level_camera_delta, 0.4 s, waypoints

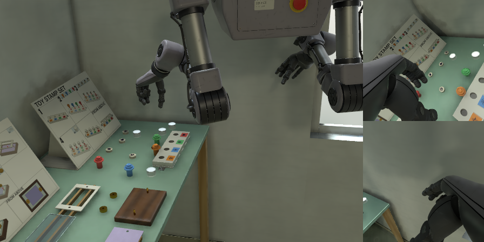R 368 477 1503, -58 81 4, 9 1 100, 96, tips 15 -12 123, 26 105 124, 5 106 125, -16 106 122, -40 102 103. L -125 505 1355, 0 100 -1, 78 0 -63, 53, tips 15 -13 124, 24 -81 125, 5 -81 125, -11 -40 66, -27 -37 60. Base. Camera 759, -2 39 92, 100 4 0

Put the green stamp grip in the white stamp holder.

R500500500500500500500 L500500500500500500501t500501500i500499500m500499500r500499500l500500500 B502504444
